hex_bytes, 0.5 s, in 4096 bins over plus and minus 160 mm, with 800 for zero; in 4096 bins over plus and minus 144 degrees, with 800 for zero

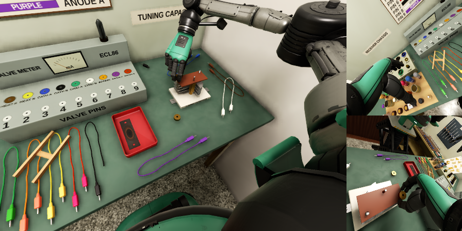R 50 357 446, -1 100 0, -39 0 -92, 28, tips 15 25 124, 23 68 125, 6 69 125, -10 41 66, -21 39 59. L -454 191 -25, 0 100 0, 46 0 -89, 96, tips 15 12 123, 21 -106 124, 4 -106 125, -13 -107 122, -28 -104 102. Base. Head -28 47. Camera 1262, 6 81 58, 100 -7 0

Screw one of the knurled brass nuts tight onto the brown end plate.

7FA7F67FB8017FC6B5CFA8048577F18057CF8008007B8807800800800800800800800800800800800800000800800800800800800800800800800800800800800800800800800800800
